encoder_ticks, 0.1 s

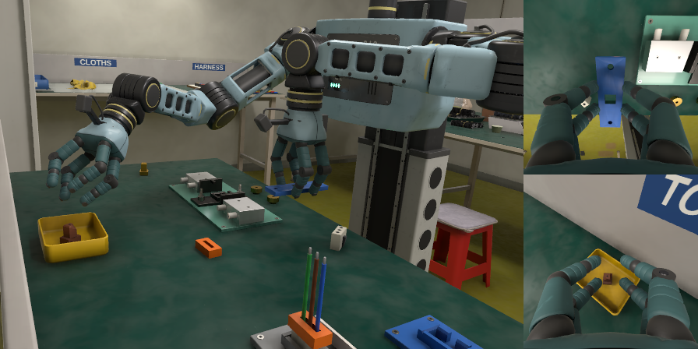R joints 53 13 -41 66 37 -53 94, 720 -60 89, 68 36 -64, 47 -88 0, 25, tips 19 -20 131, 19 20 131, -19 20 131, -19 -21 131. L joints 85 44 -86 120 -93 92 -24, 393 118 96, 0 0 -100, -16 -99 0, 28, tips 18 22 131, 19 -23 131, -19 -23 131, -19 22 130. Torso joints 638. Base. Camera 934 649 319, -63 -73 -27, -77 64 6
2651,2193,1580,2804,2468,1443,3115,25,19,-20,131,19,20,131,-19,20,131,-19,-21,131,3011,2544,1070,3408,987,3099,1780,28,18,22,131,19,-23,131,-19,-23,131,-19,22,130,638,0,0,2048

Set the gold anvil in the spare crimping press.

2568,2327,1623,2981,2572,1400,3043,25,19,-20,131,19,21,131,-19,20,131,-19,-21,131,3012,2543,1071,3409,988,3100,1781,13,18,7,126,19,3,120,-19,2,121,-19,-1,122,638,0,0,2048
